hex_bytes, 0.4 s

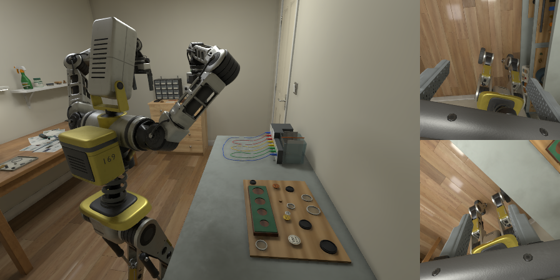R -53 181 915, 0 100 1, 72 0 -70, 52. L -365 138 1086, 0 100 0, 88 0 -47, 110. Base. Camera 591, -2 39 92, 100 4 0

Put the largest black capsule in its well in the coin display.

803B8DA447FD7FEA7B872800800800800800800000800800800
